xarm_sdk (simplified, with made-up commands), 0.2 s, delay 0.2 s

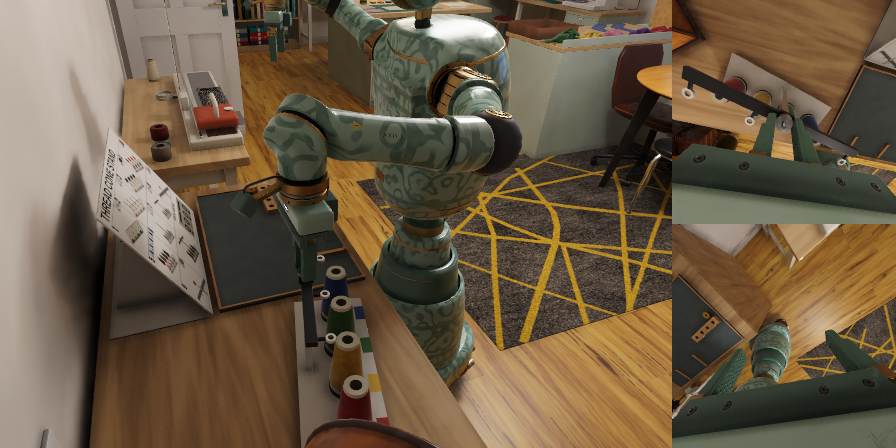R 360 -385 335, 0 0 -100, -34 -94 0, 110. L 478 550 243, 0 0 -100, 11 -99 0, 23. Base. Camera 581 1083 666, -23 -81 -54, -96 26 1
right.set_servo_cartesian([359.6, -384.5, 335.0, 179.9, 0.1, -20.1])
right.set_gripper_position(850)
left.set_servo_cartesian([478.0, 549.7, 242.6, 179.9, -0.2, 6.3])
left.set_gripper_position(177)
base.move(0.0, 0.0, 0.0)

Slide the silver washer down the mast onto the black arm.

right.set_servo_cartesian([359.8, -384.7, 334.8, 179.9, 0.1, -20.1])
left.set_servo_cartesian([477.9, 549.3, 236.4, 179.9, -0.4, 6.3])
left.set_gripper_position(0)
base.move(0.0, -0.1, 0.0)
